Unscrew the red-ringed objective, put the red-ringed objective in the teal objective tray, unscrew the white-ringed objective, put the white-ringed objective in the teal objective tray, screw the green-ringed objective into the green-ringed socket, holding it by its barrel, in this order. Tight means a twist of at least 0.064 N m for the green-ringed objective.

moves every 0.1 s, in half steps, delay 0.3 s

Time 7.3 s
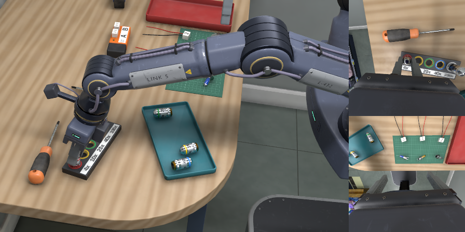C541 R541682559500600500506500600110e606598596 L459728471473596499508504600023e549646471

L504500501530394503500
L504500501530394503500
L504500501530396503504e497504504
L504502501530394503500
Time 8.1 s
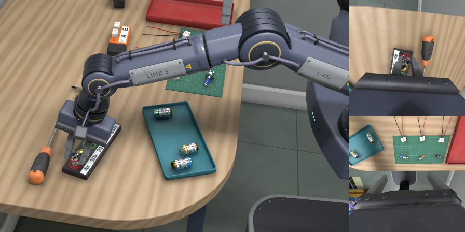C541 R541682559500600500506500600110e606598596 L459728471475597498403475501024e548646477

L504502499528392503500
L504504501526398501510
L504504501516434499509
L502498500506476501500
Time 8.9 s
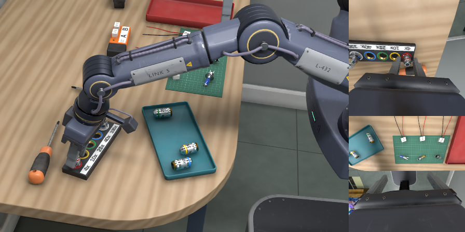C541 R541682559500600500506500600110e606598596 L459729471475597498466490406032e548647481

hold
hold
L502498500488544498500
L502498500476590498500
L502498498472606499500
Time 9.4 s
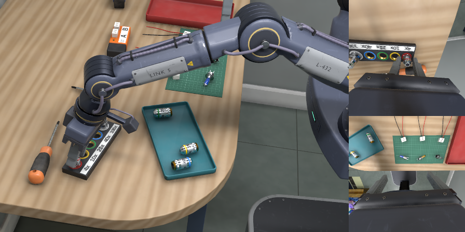C541 R541682559500600500506500600110e606598596 L459729471474597498467490406032e548646481

L502498498472606499500
L502498500472606497500
L502498500472606497500
L504498501472608499500
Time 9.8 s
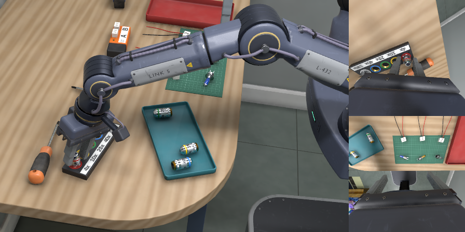C541 R541682559500600500506500600110e606598596 L459729471474597498425479438032e548646479

L504498501472606499500
L502498500470608499500
L502498500470608499500
L502498500472606497500
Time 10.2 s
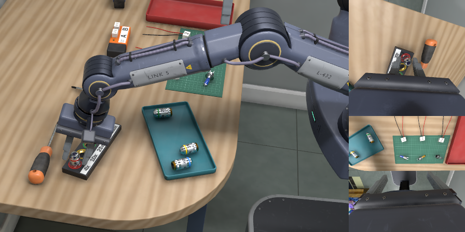C541 R541682559500600500506500600110e606598596 L459728471474597499406475525032e549646475

L502498500472608497500
L502498500472608499500
L502498500470610499500
L502498500470606499500
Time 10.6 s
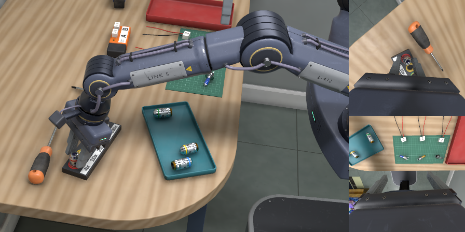C541 R541682559500600500506500600110e606598596 L459728471474597498454489588032e549647471

L502498500472606497500
L504498501472608497500
L504500501470608499500
L502498500472606499500
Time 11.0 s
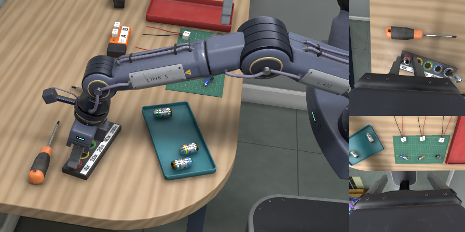C541 R541682559500600500506500600110e606598596 L459728471474597498532510594032e549647468

L502498500472608499500
L502498500472606499500
L502498502470608499500
L502498500470606497500
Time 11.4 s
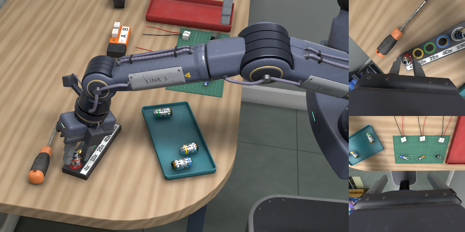C541 R541682559500600500506500600110e606598596 L459728471474597499589524539032e549648465

L504498501470608497500
L504498501472606499500
L502498500472610499500
L502498500472608499500
